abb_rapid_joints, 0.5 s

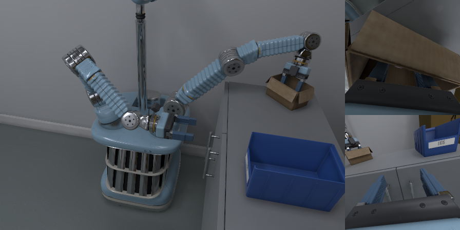R joints -30 38 18 106 111 40 32, 389 310 18, 0 100 0, 100 0 0, 80. L joints 83 14 -26 45 28 113 -133, 64 694 42, 28 -13 -95, 56 82 6, 59. Torso joints 247. Camera 1114 348 621, -79 -12 -60, -19 98 4
T_ROB_R: MoveAbsJ [-30.4,37.7,17.6,105.8,111.4,39.9,31.8], vmax, fine, tool0;
T_ROB_R: g_MoveTo 79.6;
T_ROB_L: MoveAbsJ [82.9,14.3,-26.4,44.7,28.1,112.9,-132.7], vmax, fine, tool0;
T_ROB_L: g_MoveTo 58.6;
Set_torso [247.1];

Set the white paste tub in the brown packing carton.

T_ROB_L: MoveAbsJ [82.9,14.4,-26.5,44.6,28.1,113.0,-132.7], vmax, fine, tool0;
T_ROB_L: g_MoveTo 70.6;
